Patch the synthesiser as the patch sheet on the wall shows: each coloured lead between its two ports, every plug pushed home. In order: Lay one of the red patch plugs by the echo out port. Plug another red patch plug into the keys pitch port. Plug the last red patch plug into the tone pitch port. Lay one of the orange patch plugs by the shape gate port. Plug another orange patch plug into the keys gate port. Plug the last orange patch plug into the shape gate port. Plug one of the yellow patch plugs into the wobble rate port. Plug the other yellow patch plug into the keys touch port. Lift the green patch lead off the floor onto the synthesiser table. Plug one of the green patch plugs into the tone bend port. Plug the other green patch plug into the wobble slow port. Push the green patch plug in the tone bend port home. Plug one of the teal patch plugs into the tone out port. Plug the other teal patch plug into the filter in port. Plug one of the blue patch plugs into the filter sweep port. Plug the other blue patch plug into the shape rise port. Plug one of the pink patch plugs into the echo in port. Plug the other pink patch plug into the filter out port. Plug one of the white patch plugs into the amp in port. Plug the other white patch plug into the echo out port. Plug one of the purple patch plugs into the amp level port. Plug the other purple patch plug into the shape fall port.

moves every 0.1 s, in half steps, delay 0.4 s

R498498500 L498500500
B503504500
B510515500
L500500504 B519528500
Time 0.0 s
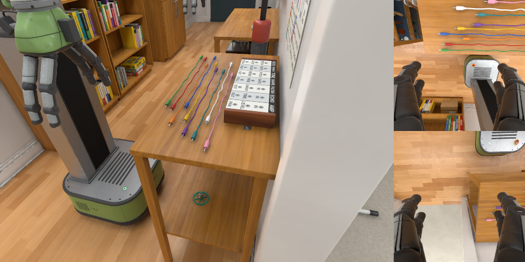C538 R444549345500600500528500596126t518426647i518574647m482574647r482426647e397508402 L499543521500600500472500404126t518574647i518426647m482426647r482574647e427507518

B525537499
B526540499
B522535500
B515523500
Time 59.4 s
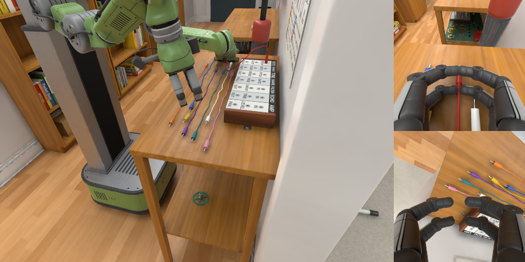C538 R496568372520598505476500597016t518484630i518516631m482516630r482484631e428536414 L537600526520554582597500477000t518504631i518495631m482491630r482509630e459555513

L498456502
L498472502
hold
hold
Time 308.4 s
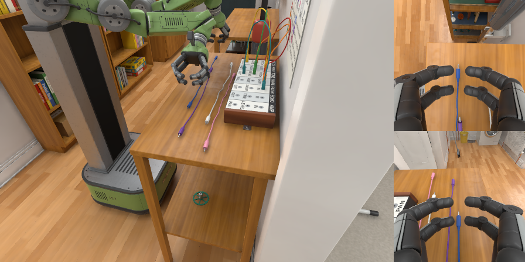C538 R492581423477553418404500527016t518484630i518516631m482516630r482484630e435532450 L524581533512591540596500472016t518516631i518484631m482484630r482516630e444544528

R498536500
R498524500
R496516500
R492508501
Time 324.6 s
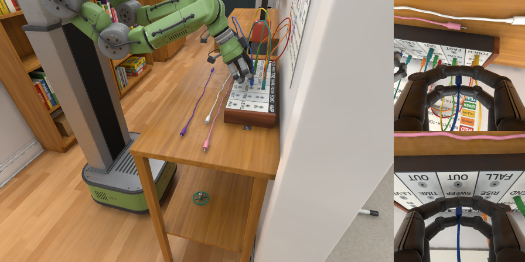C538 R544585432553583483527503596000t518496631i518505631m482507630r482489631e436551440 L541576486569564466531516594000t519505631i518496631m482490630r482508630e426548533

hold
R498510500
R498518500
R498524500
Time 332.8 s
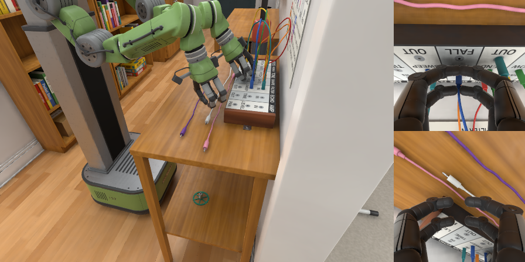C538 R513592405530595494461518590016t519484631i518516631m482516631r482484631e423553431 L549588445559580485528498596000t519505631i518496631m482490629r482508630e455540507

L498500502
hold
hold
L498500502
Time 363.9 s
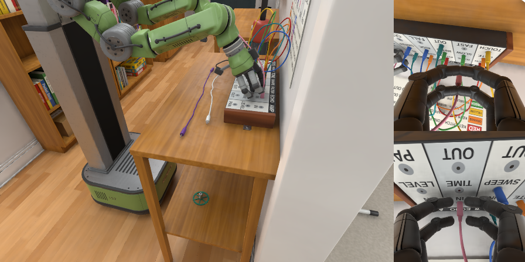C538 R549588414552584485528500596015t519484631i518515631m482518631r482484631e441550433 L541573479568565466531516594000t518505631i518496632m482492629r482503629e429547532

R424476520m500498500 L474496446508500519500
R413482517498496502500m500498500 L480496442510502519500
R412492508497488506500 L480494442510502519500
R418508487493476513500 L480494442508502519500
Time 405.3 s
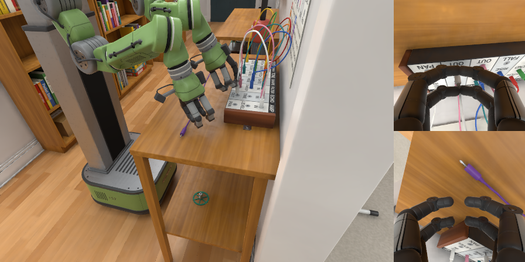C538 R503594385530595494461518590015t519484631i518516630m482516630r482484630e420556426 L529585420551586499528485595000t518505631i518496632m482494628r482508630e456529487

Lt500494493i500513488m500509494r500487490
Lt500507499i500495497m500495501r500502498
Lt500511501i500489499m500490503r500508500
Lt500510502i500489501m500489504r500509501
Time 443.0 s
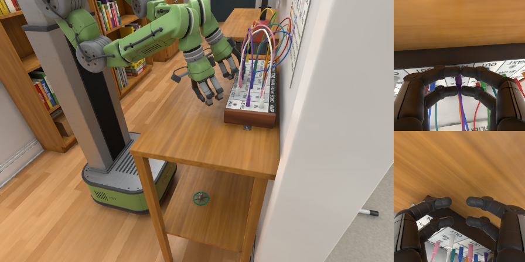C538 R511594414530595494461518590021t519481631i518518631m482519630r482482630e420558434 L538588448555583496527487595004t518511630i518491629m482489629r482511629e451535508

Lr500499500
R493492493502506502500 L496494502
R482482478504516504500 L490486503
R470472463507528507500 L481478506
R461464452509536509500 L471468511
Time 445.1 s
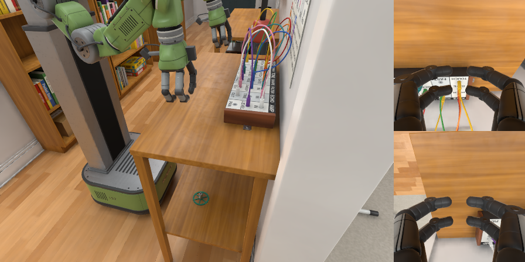C538 R491575386510600497528500596021t519481631i518519631m482519630r482481630e425547423 L530576499527596496529496596021t518518631i518481631m482481630r482518630e442531528

L501494546503500510500
L500496520
hold
hold
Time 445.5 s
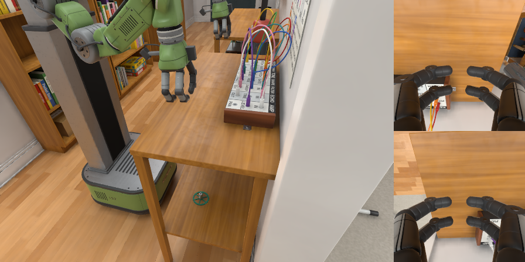C538 R491575386510599497528500596021t519481631i518519631m482519630r482481630e425547423 L531575520514599496528500596021t518518631i518481631m482481630r482518630e447529531

hold
hold
hold
L498500500
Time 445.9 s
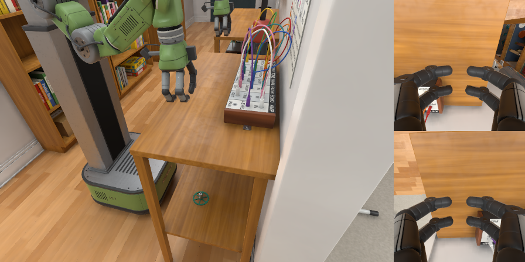C538 R491575386510600497528500596021t519481631i518519631m482519630r482481630e425547423 L531575526510599497528500596021t518518631i518481631m482481630r482518630e450527532

hold
L498500500
hold
hold
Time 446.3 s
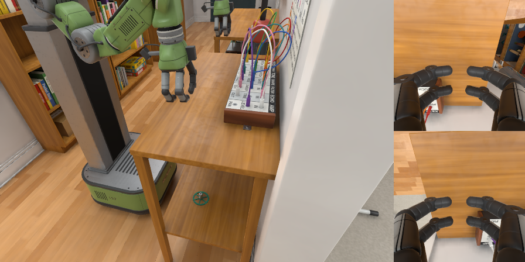C538 R491575386510600497528500596021t519481631i518519631m482519630r482481630e425547423 L531575526510599497528500596021t518518631i518481631m482481630r482518630e450527532

hold
hold
hold
hold
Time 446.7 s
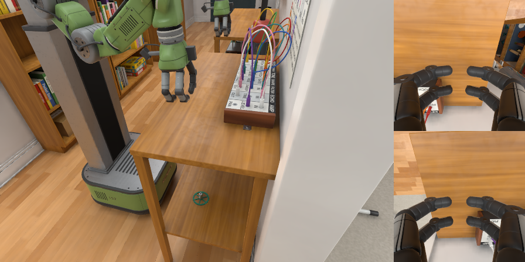C538 R491575386510600497528500596021t519481631i518519631m482519630r482481630e425547423 L531575526510599497528500596021t518518631i518481631m482481630r482518630e449527532

done
